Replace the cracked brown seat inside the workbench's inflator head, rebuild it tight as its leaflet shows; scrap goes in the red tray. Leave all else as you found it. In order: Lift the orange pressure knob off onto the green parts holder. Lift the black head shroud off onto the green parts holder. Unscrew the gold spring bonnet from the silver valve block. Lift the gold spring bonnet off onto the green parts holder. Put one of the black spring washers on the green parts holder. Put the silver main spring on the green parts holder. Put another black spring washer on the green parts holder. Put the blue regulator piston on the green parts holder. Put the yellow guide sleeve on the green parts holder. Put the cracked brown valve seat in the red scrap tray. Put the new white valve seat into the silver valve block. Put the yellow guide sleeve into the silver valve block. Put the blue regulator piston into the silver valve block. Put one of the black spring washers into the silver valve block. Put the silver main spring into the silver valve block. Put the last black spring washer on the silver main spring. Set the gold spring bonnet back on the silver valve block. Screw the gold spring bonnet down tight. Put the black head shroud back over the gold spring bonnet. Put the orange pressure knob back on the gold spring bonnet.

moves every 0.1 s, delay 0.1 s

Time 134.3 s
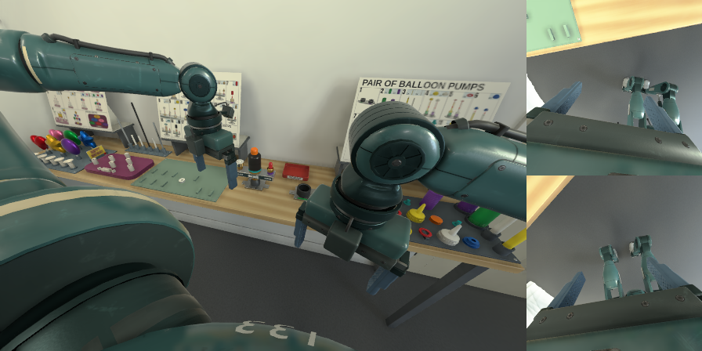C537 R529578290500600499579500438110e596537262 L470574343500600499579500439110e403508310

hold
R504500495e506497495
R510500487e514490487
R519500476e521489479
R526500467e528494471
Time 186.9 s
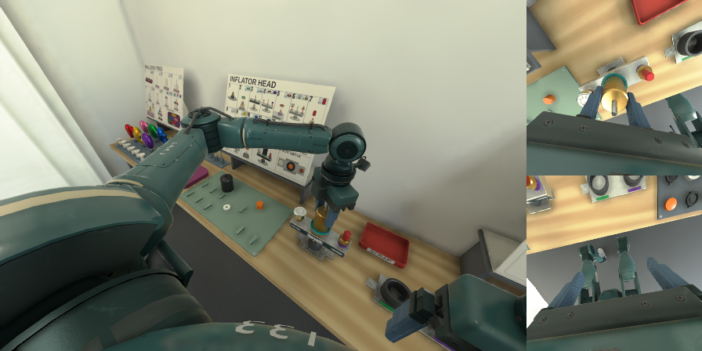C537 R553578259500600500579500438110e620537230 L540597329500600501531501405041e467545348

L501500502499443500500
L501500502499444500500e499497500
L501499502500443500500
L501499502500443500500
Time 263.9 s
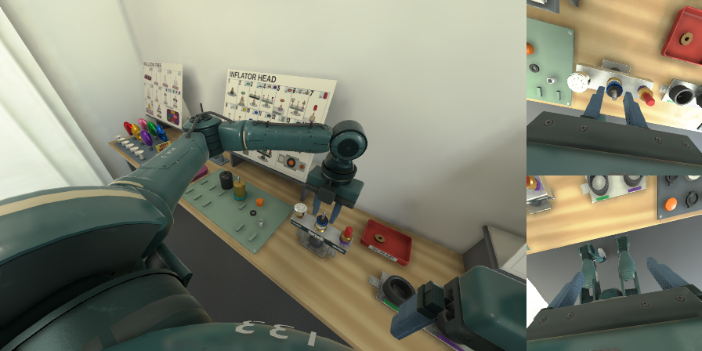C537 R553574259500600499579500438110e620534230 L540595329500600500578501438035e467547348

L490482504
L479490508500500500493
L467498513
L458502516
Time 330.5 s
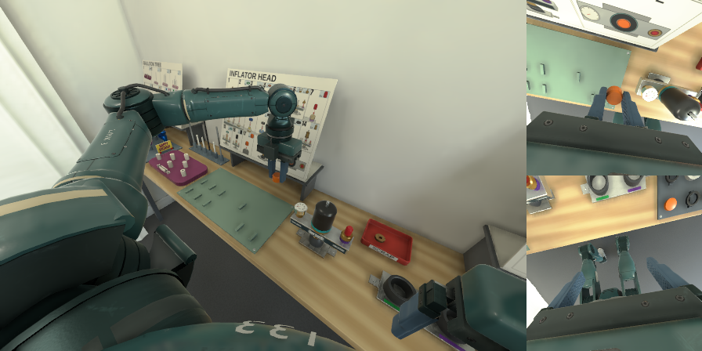C537 R553573259500600499579500438110e620534230 L513583354500600501578500438027e436533344

L537481466499500500500e535483503
L538485465
L537490466
L535496469
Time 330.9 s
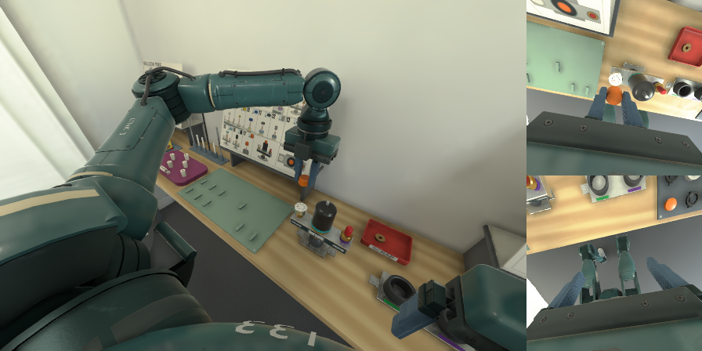C537 R553573259500600499579500438110e620534230 L529576340500600500578500438027e451526346

L529501474
L521505481
L511512490
L504518497e504504501
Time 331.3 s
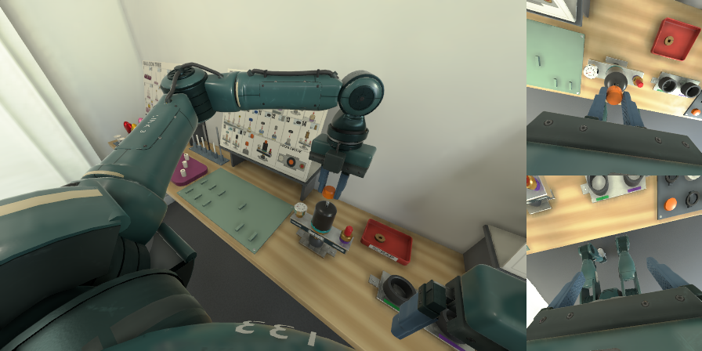C537 R553573259500600499579500438110e619534230 L540577330500600500578500438027e465525345

L500515500
L500508500
hold
hold
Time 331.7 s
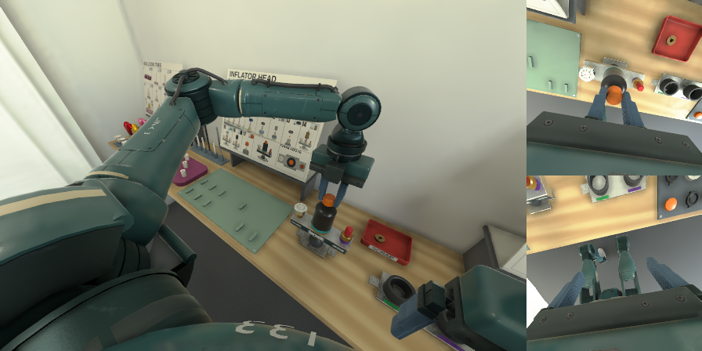C537 R553574259500600500579500438110e620534230 L540582329500600500578500438027e466526346

L500505500
L500509500
L500509500
L500509500
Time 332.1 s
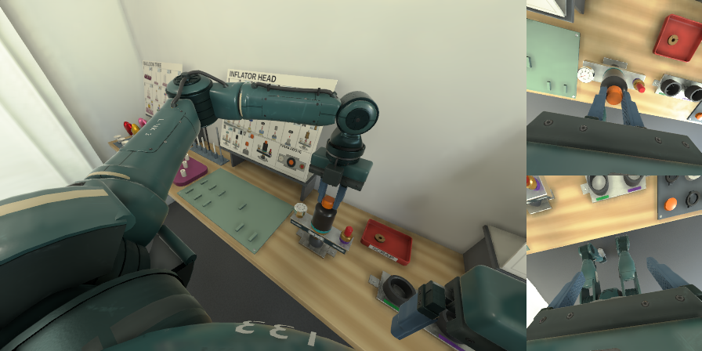C537 R553574259500600499579500438110e620534230 L540584329500600500578500438027e466527346

L500508500
L500510500
hold
hold
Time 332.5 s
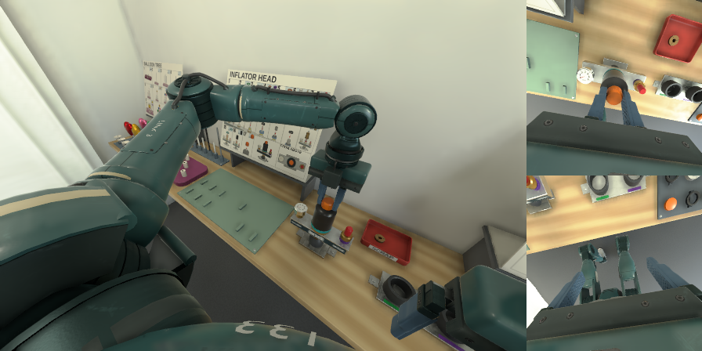C537 R553574259500600500579500438110e620534230 L540585330500600501578500438027e466528346

L500505499
L500501499
L500499499
L500497499
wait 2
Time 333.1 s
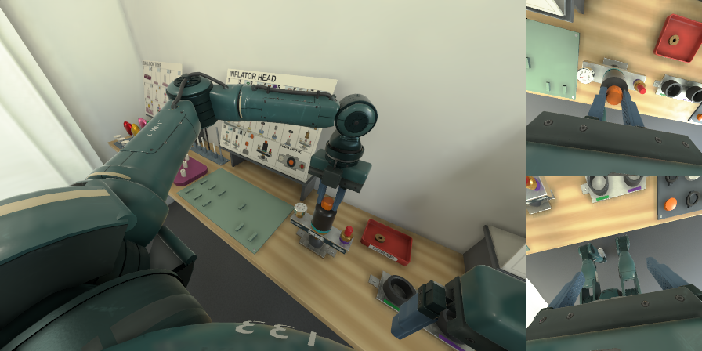C537 R553573259500600499579500438110e620534230 L540585329500600500578500438027e466528346

L500500500500500500500
hold
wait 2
L500500500500500500513
hold
